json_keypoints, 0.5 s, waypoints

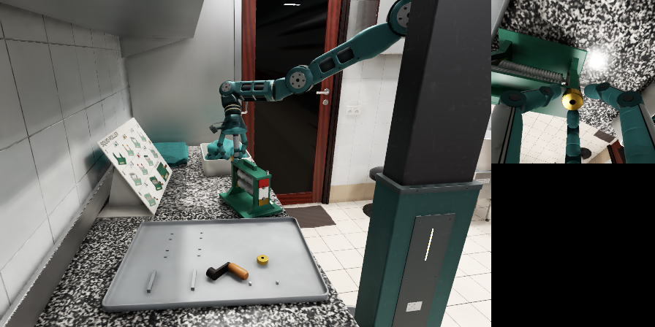R 279 477 1006, 0 0 -100, 100 6 0, 37, tips 0 -27 152, 23 13 152, -23 13 152. Base. Camera -788 594 1358, 93 -14 -33, -15 -99 1
{"arm": {"points": [279.6, 477.4, 1125.8, 250.8, 475.1, 1005.9, 307.4, 478.7, 1005.7], "thumb": [0.0, -27.2, 152.2], "index": [22.8, 13.1, 152.1], "middle": [-23.0, 13.3, 152.4]}, "base": [0.0, 0.0, 0.000]}

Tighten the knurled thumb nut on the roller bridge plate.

{"arm": {"points": [279.1, 476.4, 1126.4, 254.4, 474.5, 1006.5, 302.9, 477.3, 1006.4], "thumb": [0.0, -23.1, 152.2], "index": [18.8, 11.1, 152.2], "middle": [-19.0, 11.3, 152.4]}, "base": [0.3, 0.0, -0.001]}
